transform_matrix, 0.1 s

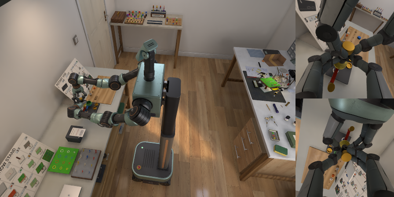R 662 -101 222, 3 1 -100, 89 46 3, 14, tips 0 -15 144, 12 13 145, -12 20 147. L 663 -97 190, 15 -85 -50, -92 -31 24, 18, tips 0 17 145, 12 -17 146, -12 -18 146. Base. Camera -50 827 1384, 9 -65 -75, -99 -14 0
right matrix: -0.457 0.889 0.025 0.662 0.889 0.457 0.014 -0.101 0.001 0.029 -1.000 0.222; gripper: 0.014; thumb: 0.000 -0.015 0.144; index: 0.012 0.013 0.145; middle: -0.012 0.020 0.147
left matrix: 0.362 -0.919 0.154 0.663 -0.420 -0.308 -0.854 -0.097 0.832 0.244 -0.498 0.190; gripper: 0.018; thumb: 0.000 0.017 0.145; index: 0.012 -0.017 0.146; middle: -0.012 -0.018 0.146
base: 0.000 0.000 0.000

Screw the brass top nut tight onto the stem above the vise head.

right matrix: 0.005 1.000 0.027 0.661 1.000 -0.005 -0.008 -0.102 -0.007 0.027 -1.000 0.223; gripper: 0.000; thumb: 0.000 0.008 0.132; index: 0.012 -0.001 0.139; middle: -0.012 -0.005 0.137
left matrix: 0.365 -0.918 0.154 0.662 -0.418 -0.309 -0.854 -0.096 0.832 0.248 -0.496 0.191; gripper: 0.003; thumb: 0.000 -0.011 0.130; index: 0.012 0.007 0.135; middle: -0.012 0.005 0.135
